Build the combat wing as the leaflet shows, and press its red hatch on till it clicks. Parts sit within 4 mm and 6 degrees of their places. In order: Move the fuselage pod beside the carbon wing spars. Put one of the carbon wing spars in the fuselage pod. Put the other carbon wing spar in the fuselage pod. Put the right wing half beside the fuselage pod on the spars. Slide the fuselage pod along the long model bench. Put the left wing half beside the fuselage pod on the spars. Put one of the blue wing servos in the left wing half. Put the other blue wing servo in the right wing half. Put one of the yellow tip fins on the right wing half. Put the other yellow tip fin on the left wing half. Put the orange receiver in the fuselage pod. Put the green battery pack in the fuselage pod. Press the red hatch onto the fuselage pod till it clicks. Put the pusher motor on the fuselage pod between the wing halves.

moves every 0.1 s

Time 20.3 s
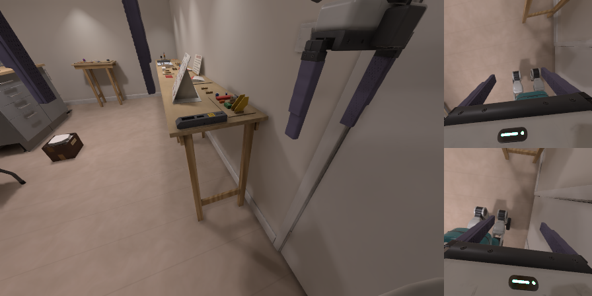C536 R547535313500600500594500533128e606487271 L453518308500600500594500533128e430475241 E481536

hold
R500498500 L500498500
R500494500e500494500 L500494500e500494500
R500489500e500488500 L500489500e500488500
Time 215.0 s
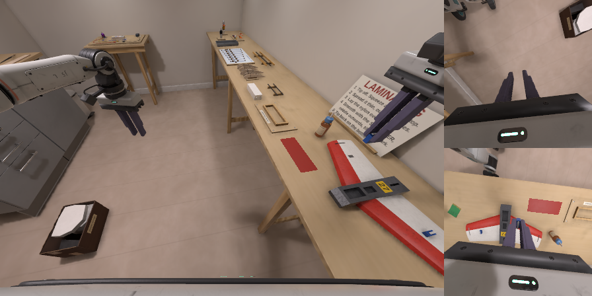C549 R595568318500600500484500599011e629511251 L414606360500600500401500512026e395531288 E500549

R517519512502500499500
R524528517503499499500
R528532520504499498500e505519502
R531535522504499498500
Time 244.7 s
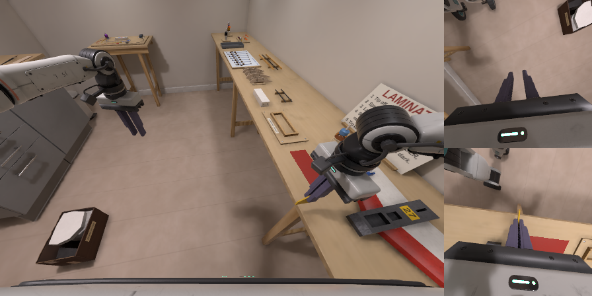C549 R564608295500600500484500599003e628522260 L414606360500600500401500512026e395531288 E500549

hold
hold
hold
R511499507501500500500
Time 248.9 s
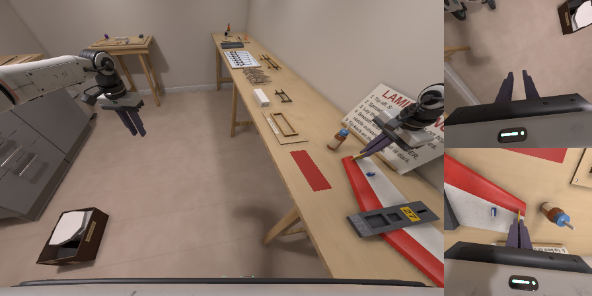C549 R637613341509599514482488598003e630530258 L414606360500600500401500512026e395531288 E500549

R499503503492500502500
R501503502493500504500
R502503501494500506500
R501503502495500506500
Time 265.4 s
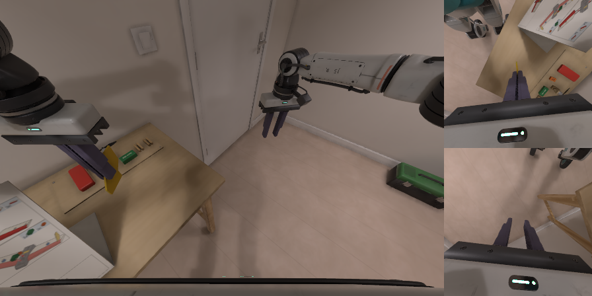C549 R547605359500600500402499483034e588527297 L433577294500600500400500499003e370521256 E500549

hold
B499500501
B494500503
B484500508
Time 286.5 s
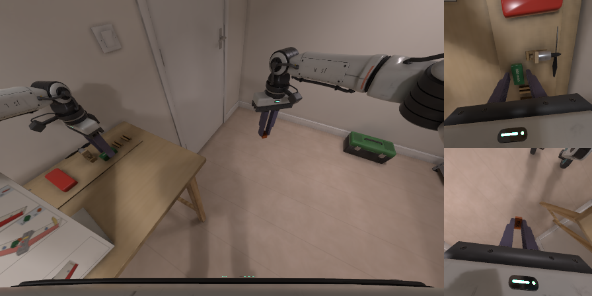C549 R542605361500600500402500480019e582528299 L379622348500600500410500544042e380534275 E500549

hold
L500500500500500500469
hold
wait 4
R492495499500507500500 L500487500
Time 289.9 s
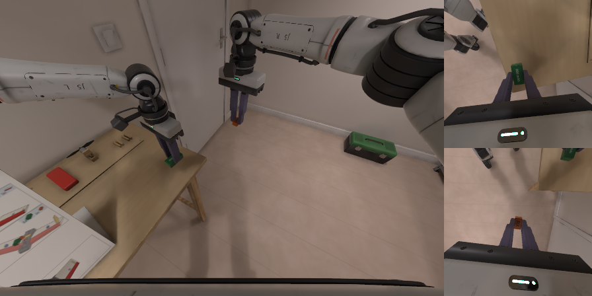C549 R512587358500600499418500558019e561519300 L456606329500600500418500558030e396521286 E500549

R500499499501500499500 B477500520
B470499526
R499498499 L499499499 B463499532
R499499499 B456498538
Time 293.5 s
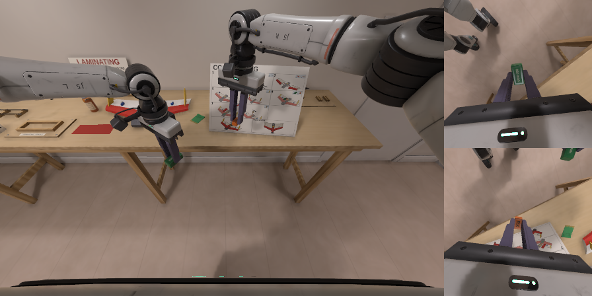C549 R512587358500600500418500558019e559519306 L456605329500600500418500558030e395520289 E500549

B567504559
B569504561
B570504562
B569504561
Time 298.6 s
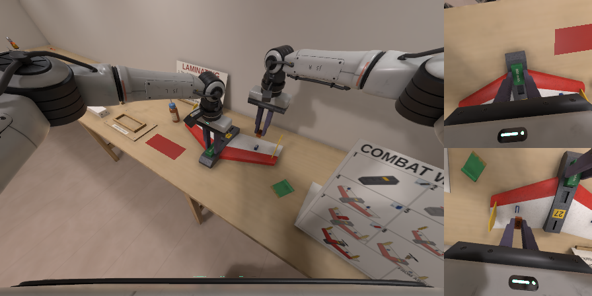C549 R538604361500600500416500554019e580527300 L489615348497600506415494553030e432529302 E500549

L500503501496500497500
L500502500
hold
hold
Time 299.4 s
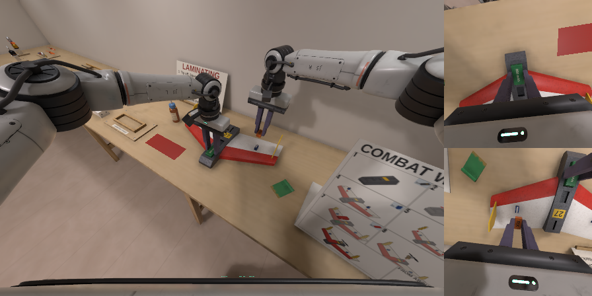C549 R538604361500600500416500554019e580527300 L489618348500600500415500553030e433532302 E500549

hold
hold
hold
hold
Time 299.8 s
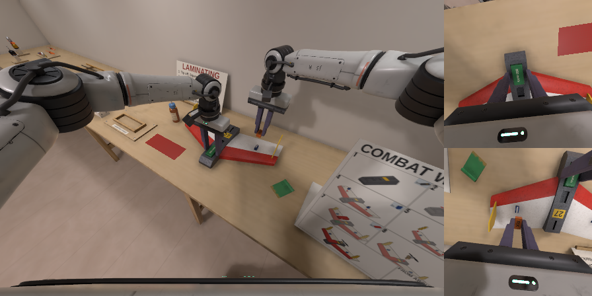C549 R538604361500600500416500554019e580526300 L489618348500600500415500553046e433532302 E500549

hold
hold
hold
hold
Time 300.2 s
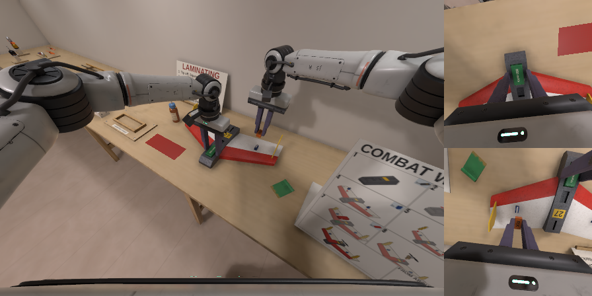C549 R538604361500600500416500554019e580527300 L489618348500600500415500553046e433532302 E500549

hold
hold
hold
hold
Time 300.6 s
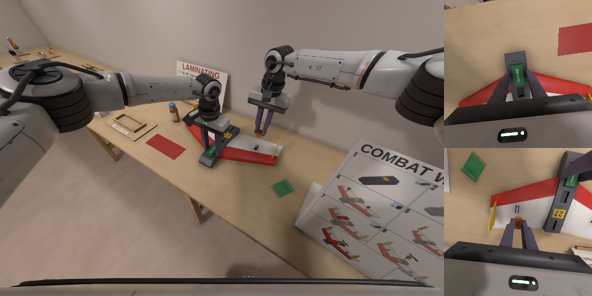C549 R538604361500600500416500554019e580527300 L489618348500600500415500553046e433532302 E500549

hold
R506494505500510500500 L500493500
R512490510500520500500 L500486500
R511499509500520500500 L501479500
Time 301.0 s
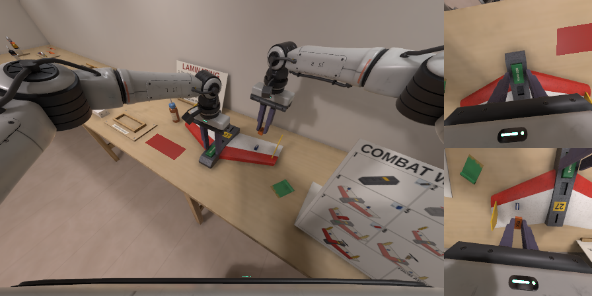C549 R540602363500600500424500566019e579526300 L489615348500600500415500553046e432530302 E500549

R507512506500514500500 L501477501
R504512503500507499500 L500481502
R502505502 L500487501
R500501501500501500500 L501492500
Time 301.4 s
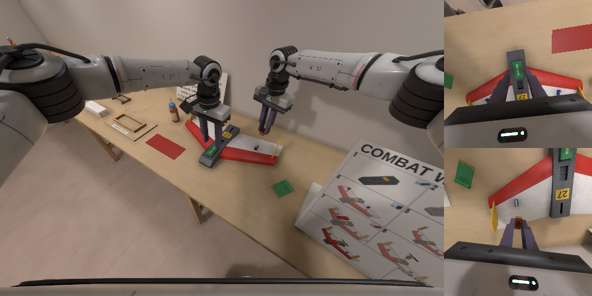C549 R542606365500600500434500575019e578528300 L489607349500600500415500553046e432527301 E500549

L501496500
hold
hold
B499500501
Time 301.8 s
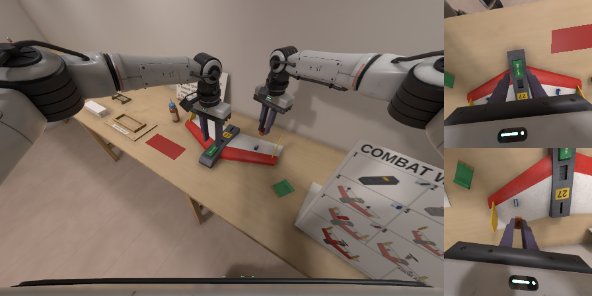C549 R542606365500600500434500576019e578528300 L490606349500600500415500553046e433526301 E500549

B497500510
B494500526
L498500500 B490500544
R497499500 L497500500e499496499 B487499556
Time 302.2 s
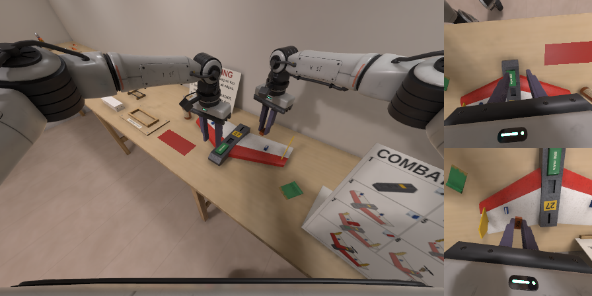C549 R542606365500600499434500576019e580528299 L489606349500600499415500553046e435526303 E500549

B485499562
L500499499 B485499560
R501500500 B487500552
B491500539
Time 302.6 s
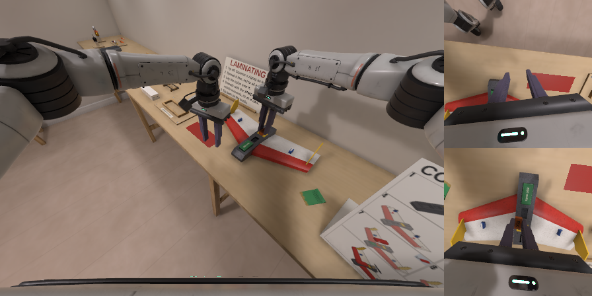C549 R542605365500600500434501575019e579528300 L489606349500600500415501553046e434525303 E500549

B496500522
R502501501 L502501501
R503501500
hold
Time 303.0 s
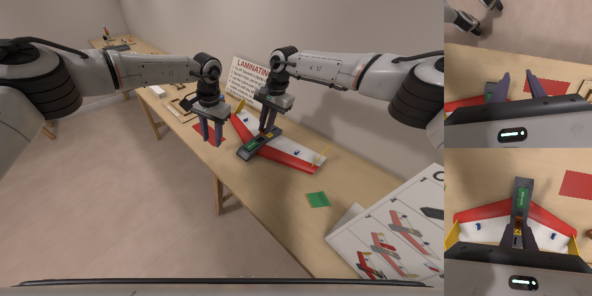C549 R543606365500600500435500576019e578528300 L490606349500600500415501553046e432525301 E500549

hold
hold
L500500500
hold
hold
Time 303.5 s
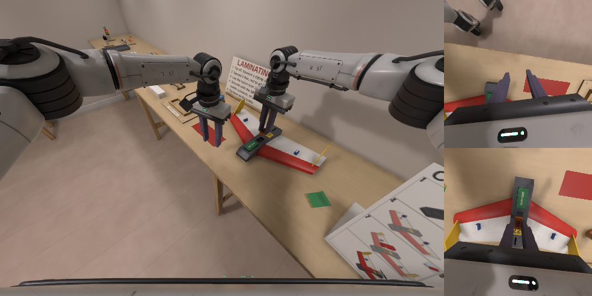C549 R543606365500600500434500576019e579528300 L490606349500600500415500553046e433525301 E500549

R498507500498499492500
R496514500496499486500
R495515500497500489500
R498511500500500496500
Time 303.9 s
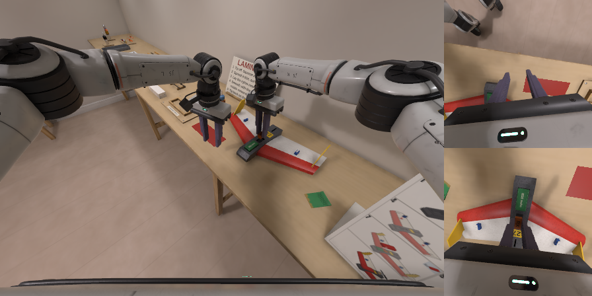C549 R541611365514599496435512575019e567531302 L490606349500600500415501553046e433525301 E500549

R501506500
R501502500
hold
hold
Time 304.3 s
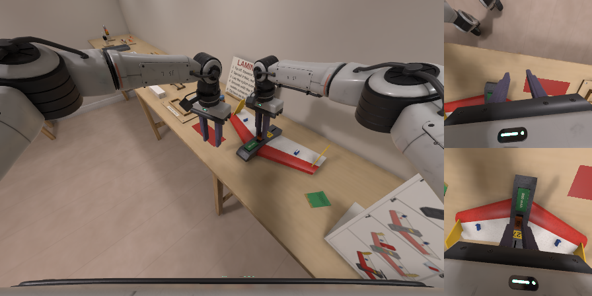C549 R541612365514599497435512575019e567532302 L490606349500600500415500553046e433525301 E500549

hold
hold
R500500500
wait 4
R500503500
R499506500
R499507500
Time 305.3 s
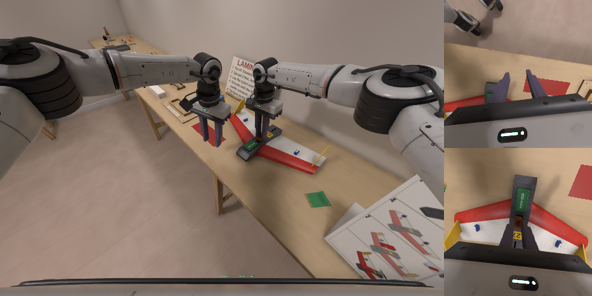C549 R541613365514599496435512575019e567533302 L490606349500600500415500553046e433525301 E500549

R500506500
R499504500
R497503500
R498503500501500505500
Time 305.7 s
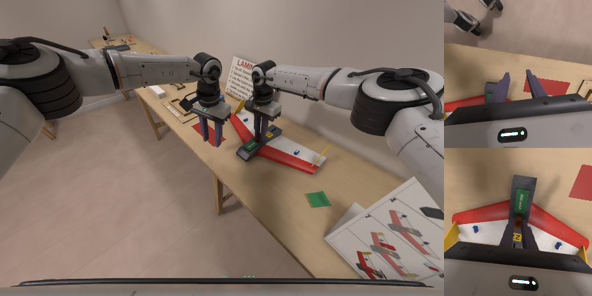C549 R540615365513599497434511575019e566534303 L490606349500600500415500553046e433525301 E500549

R500503499502500510500
R502502499503500510500
R501502500502500507500
hold
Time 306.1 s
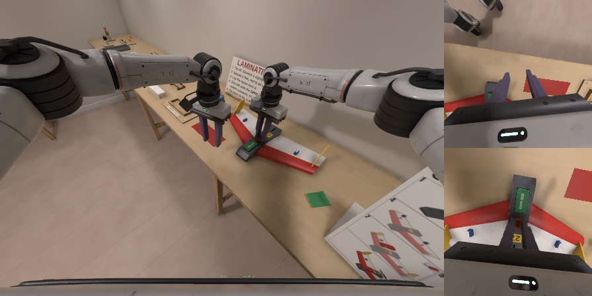C549 R541616365501600500434500575019e576533301 L490606349500600500415500553046e433525301 E500549

R500501500500500501500
hold
hold
R500502500
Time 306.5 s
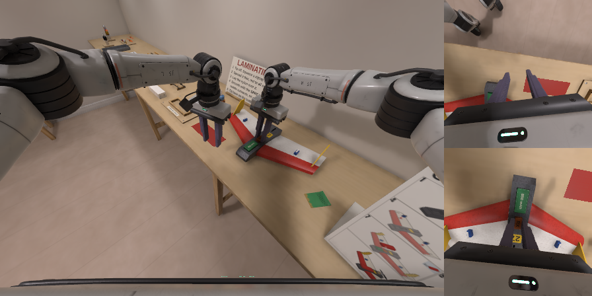C549 R541616365500600500434500575019e577534301 L490606349500600500415500553046e433525301 E500549

R501504500500500500515
hold
hold
hold
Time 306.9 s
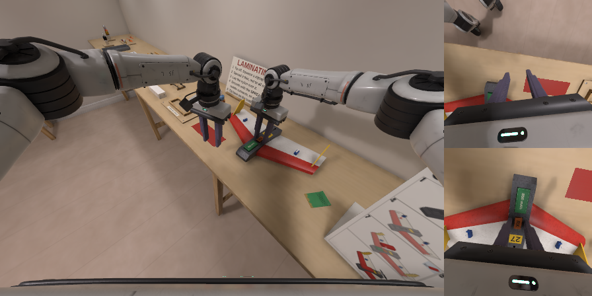C549 R541617365500600500434500575034e577534301 L490606349500600500415500553046e433525301 E500549

hold
hold
hold
hold
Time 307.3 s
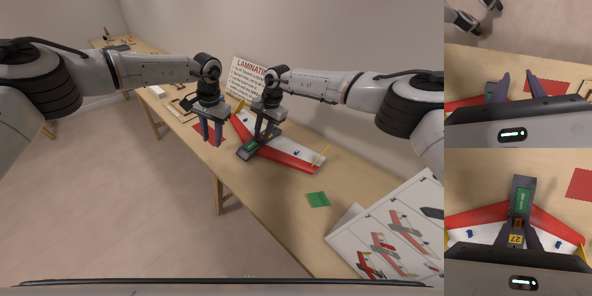C549 R541617365500600500434500575034e577534301 L490606349500600500415500553046e433525301 E500549

R500489494
R500477487
R500470475
R499469464
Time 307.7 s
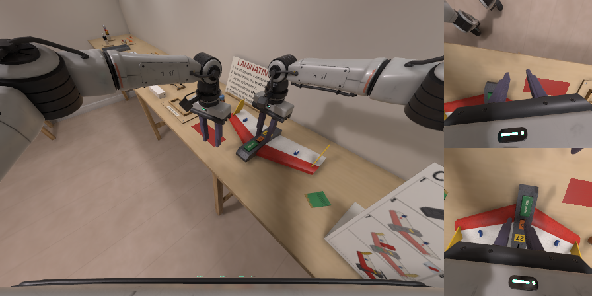C549 R541607357500600501434500575034e584528299 L490606349500600500415501553046e433525301 E500549

R499468459
R499467458
R499467459
R499468460
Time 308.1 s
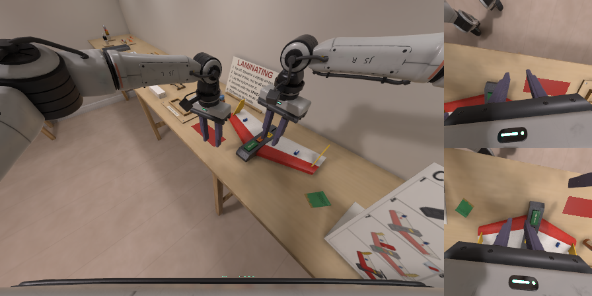C549 R541593339500600501434499575034e596518291 L490606349500600499415501553046e433525301 E500549

R499475468e513484487
R499483478e507487491
R500491488
R500496495
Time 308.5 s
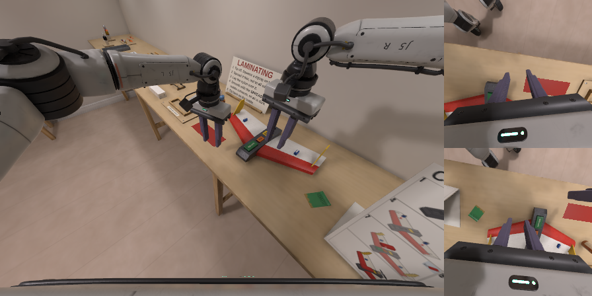C549 R541587331500600501434500575034e601512286 L490606349500600500415500553046e433525301 E500549

hold
hold
hold
B500500499
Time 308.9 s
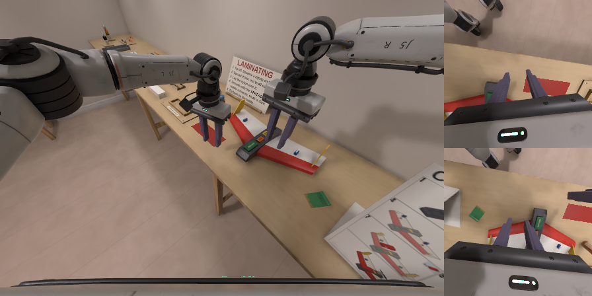C549 R540586331500600500434500575034e601512286 L490606349500600500415500553046e433525301 E500549

B498500495
B494500488
B490500480
R501499499 B486500472
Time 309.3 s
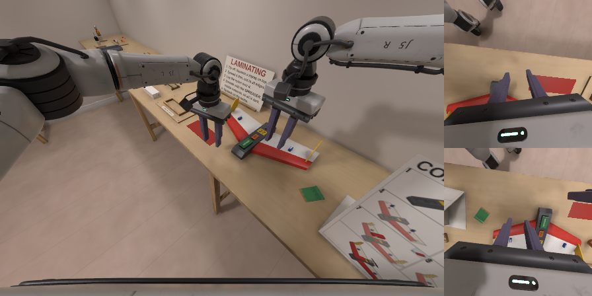C549 R540586331500600500434500575034e600512288 L490606349500600499415501553046e432525301 E500549

L501500500 B482501465
R501500499 L501500500 B479501458
B476501451
B473501444
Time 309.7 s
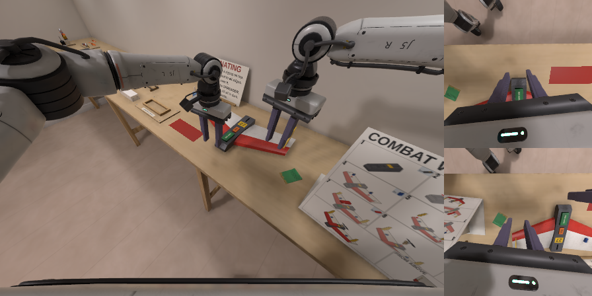C549 R541586330500600500434500575034e600512290 L490606349500600499415501553046e431525301 E500549

R501500500 B469502438
B467502434
L501499499 B465502430
L501500500 B464503426
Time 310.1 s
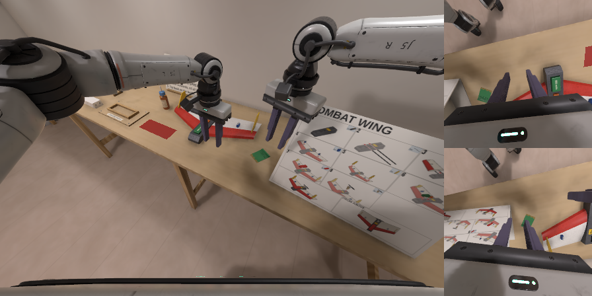C549 R541586330500600500434500575034e599512291 L490606349500600499415500553046e431525301 E500549

B462503422
R500499499 B461503420
B460503419
B460503418
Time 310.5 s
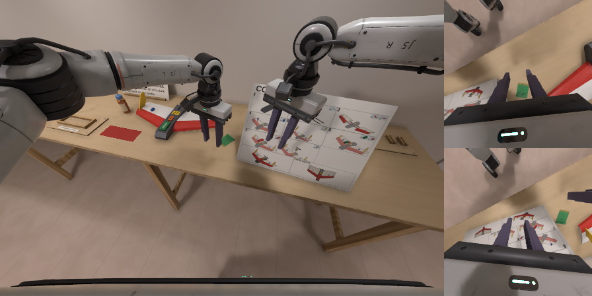C549 R541586330500600500434500575034e599512292 L490606349500600499415500553046e430525301 E500549

B460503418
B460503419
B461503421
B462503423
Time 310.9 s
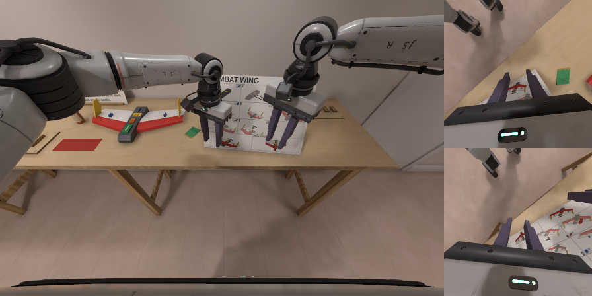C549 R541586330500600500434500575034e601512286 L490606349500600499415500553046e433525301 E500549

B464502426
B466502430
B468502435
B470502440
